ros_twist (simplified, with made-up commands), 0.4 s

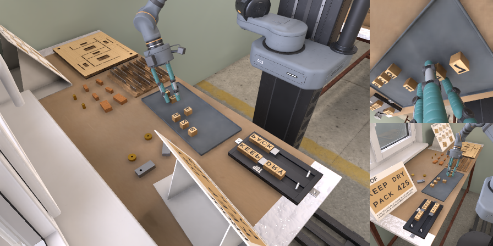R 431 -212 833, 3 47 -88, -7 -88 -47, 42. Base. Camera 948 442 1474, -48 -55 -69, -74 68 -3

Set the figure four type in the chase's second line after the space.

twist: {linear: {x: 0.000, y: 0.000, z: 0.000}, angular: {x: -0.02, y: -0.01, z: 0.00}}
gripper: {position: 0.029}
cmd_vel: {linear: {x: 0.000, y: 0.000}, angular: {z: 0.000}}
